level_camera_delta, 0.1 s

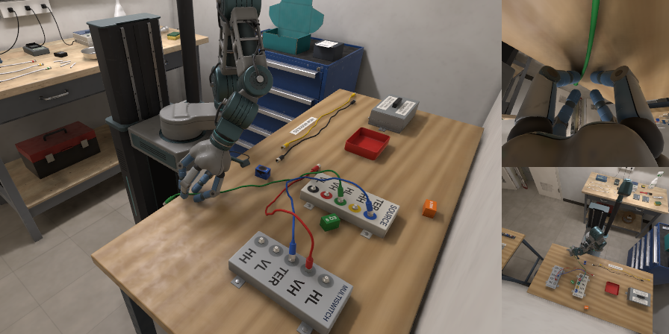R -149 556 660, -50 85 -14, -39 -37 -85, 32, tips 0 -25 158, 25 0 158, 0 26 157, -26 0 158. Base. Camera 583, 1 58 81, 100 -2 0

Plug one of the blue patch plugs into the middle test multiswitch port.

R511499471496495510501t500499500i502500500m500500500r500500500 B500500500
